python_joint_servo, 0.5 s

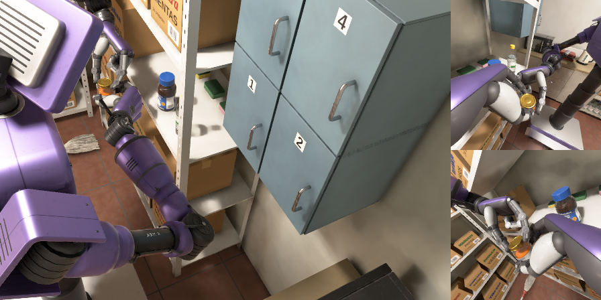R joints 53 -2 -89 105 4 -44 127, 409 471 77, -30 88 -37, 95 32 0, 66, tips 25 34 218, 41 127 219, 11 127 219, -18 75 98, -39 73 89. L joints -24 137 -25 113 -160 -63 -87, 411 483 130, -53 -44 -72, -64 77 0, 30, tips 20 -45 217, 28 -124 219, 11 -79 110, -18 -75 98, -39 -74 89. Torso joints 566. Camera 72 -918 1320, 39 55 -74, 88 -47 11
right.servo_j([0.926, -0.037, -1.549, 1.839, 0.067, -0.770, 2.223])
right.gripper.move(0.066)
right.move_thumb(0.025, 0.034, 0.218)
right.move_index(0.041, 0.127, 0.219)
right.move_middle(0.011, 0.127, 0.219)
right.move_ring(-0.018, 0.075, 0.098)
right.move_little(-0.039, 0.073, 0.089)
left.servo_j([-0.419, 2.397, -0.437, 1.968, -2.790, -1.097, -1.520])
left.gripper.move(0.030)
left.move_thumb(0.020, -0.045, 0.217)
left.move_index(0.028, -0.124, 0.219)
left.move_middle(0.011, -0.079, 0.110)
left.move_ring(-0.018, -0.075, 0.098)
left.move_little(-0.039, -0.074, 0.089)
torso.move(0.566)

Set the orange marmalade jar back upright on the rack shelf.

right.servo_j([0.946, 0.015, -1.543, 1.906, 0.074, -0.798, 2.238])
right.gripper.move(0.104)
right.move_thumb(0.026, 0.018, 0.218)
right.move_index(0.041, 0.151, 0.219)
right.move_middle(0.011, 0.149, 0.219)
right.move_ring(-0.017, 0.071, 0.107)
right.move_little(-0.038, 0.070, 0.097)
left.servo_j([-0.424, 2.399, -0.429, 1.962, -2.793, -1.105, -1.520])
left.gripper.move(0.015)
left.move_thumb(0.026, -0.075, 0.210)
left.move_index(0.031, -0.096, 0.212)
left.move_middle(0.011, -0.078, 0.110)
left.move_little(-0.038, -0.073, 0.089)
